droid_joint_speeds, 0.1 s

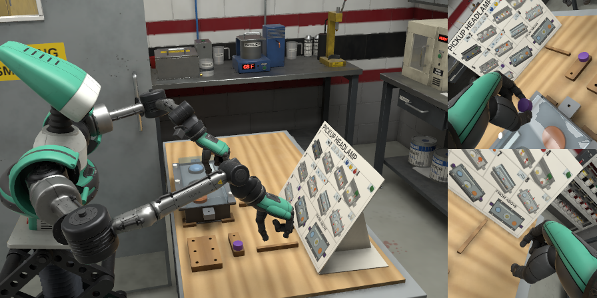R joints 105 69 -84 89 79 -65 22, 609 -382 136, 1 1 -100, 100 0 1, 22, tips 15 21 124, 16 73 126, 6 44 74, -10 40 66, -22 39 59. L joints 107 21 -82 101 66 -81 61, 511 -69 157, 1 -1 -100, -94 34 -1, 12, tips 15 -29 124, 15 -66 125, 7 -45 62, -10 -42 56, -22 -42 51. Torso joints 209. Base. Camera 348 -1269 773, 14 91 -40, 99 -17 -3

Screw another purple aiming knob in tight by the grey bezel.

[0.00, 0.00, 0.00, 0.00, 0.00, 0.00, 0.00, 0.77, 0.000, 0.000, 0.000, 0.000, 0.000, 0.000, 0.000, 0.000, 0.000, 0.000, 0.000, 0.000, 0.000, 0.000, 0.000, -0.04, 0.68, 0.15, 0.55, 0.07, -0.20, 0.08, 1.00, 0.000, 0.000, 0.000, 0.000, 0.000, 0.000, 0.000, 0.000, 0.000, 0.000, 0.000, 0.000, 0.000, 0.000, 0.000, 0.000, 0.000, 0.000, 0.00]
